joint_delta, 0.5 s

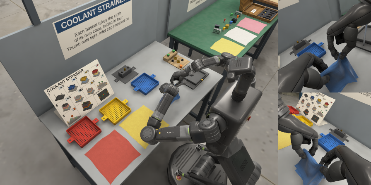R joints 75 47 -68 127 59 -69 64, 426 -62 115, -5 29 -95, 94 34 5, 0, tips 17 42 122, 24 57 126, 7 56 125, -10 43 56, -22 42 51. L joints 62 33 -57 124 49 -81 61, 424 14 97, -6 -29 -95, -94 35 -5, 2, tips 15 -39 124, 24 -57 125, 7 -55 125, -10 -43 57, -22 -42 51. Torso joints 270. Base. Camera -73 859 1188, 45 -48 -75, -73 -68 0

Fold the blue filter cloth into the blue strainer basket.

R535478518461543481477500t507546467i493472484m497475484r500500500l500500500 L541489525466548482478498t500498500i499501500m500502499r500502505l500502505 B500500500
